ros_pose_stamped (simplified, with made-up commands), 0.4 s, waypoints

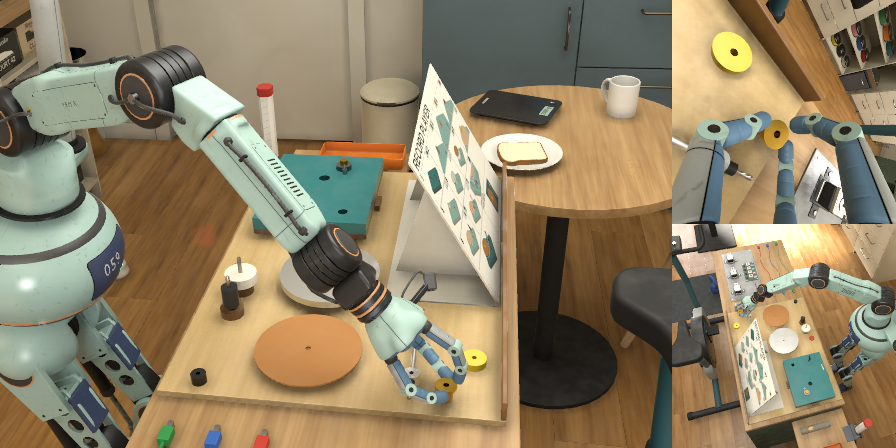R 737 -317 51, 69 -13 -71, 19 -92 35, 26, tips 0 -24 146, 14 8 143, -19 14 146. Base. Camera 760 -1206 869, -16 83 -53, 99 16 -5
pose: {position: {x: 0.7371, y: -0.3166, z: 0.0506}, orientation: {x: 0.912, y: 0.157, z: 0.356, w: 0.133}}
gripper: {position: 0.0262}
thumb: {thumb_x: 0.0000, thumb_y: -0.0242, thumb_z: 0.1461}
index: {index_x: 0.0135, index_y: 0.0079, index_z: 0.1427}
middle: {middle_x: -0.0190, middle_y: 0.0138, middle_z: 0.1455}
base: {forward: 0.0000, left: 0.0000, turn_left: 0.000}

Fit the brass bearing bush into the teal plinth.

pose: {position: {x: 0.6934, y: -0.2722, z: 0.0818}, orientation: {x: 0.929, y: 0.128, z: 0.326, w: 0.121}}
gripper: {position: 0.0105}
thumb: {thumb_x: 0.0000, thumb_y: -0.0174, thumb_z: 0.1438}
index: {index_x: 0.0125, index_y: 0.0070, index_z: 0.1422}
middle: {middle_x: -0.0124, middle_y: 0.0055, middle_z: 0.1427}
